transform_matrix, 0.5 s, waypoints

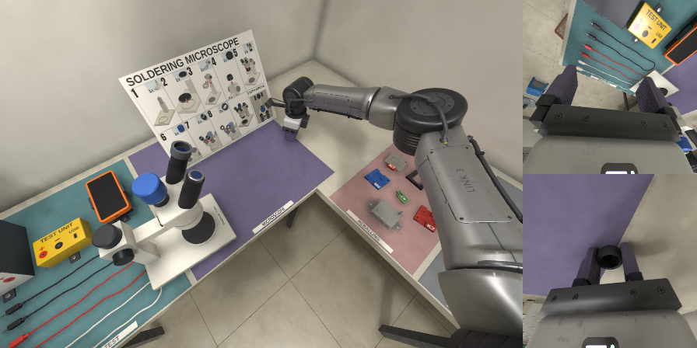R 651 -347 13, 0 0 -100, 69 -72 0, 35. L 460 459 254, 0 0 -100, 56 -83 0, 94. Base. Camera 222 -28 576, 48 -22 -85, -42 -91 0
right matrix: 0.720 0.694 0.001 0.651 0.694 -0.720 -0.005 -0.347 -0.003 0.004 -1.000 0.013; gripper: 0.035
left matrix: 0.827 0.562 -0.001 0.460 0.562 -0.827 0.001 0.459 -0.001 -0.001 -1.000 0.254; gripper: 0.094
base: 0.000 0.000 0.000

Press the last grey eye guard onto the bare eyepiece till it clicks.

right matrix: 0.721 0.693 0.003 0.651 0.693 -0.721 -0.005 -0.347 -0.001 0.006 -1.000 0.020; gripper: 0.000
left matrix: 0.828 0.560 -0.003 0.460 0.560 -0.828 -0.002 0.459 -0.003 0.000 -1.000 0.254
